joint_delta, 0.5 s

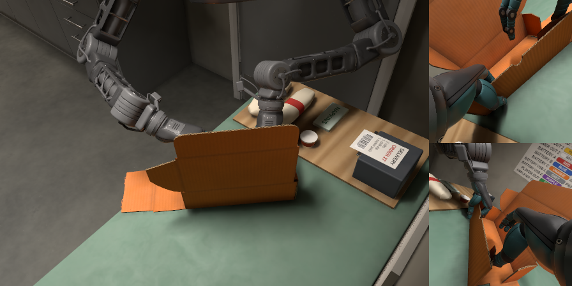R joints 16 40 -24 105 83 -53 -46, 520 -134 898, 18 37 -91, 40 82 41, 73, tips 13 3 124, 21 91 126, 4 91 125, -13 91 122. L joints 38 26 -66 108 17 -81 58, 482 16 837, -5 0 -100, -98 18 5, 0, tips 16 -37 124, 21 -49 125, 5 -48 123, -13 -47 122. Torso joints 355. Base. Camera 1120 -81 1608, -67 -3 -74, 5 100 -8

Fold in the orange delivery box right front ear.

R481503491536503497498497t504503501i500500500m500501500r500500500 L495501494496498503499500t504465482i498522489m499504497r500500499 B500500500
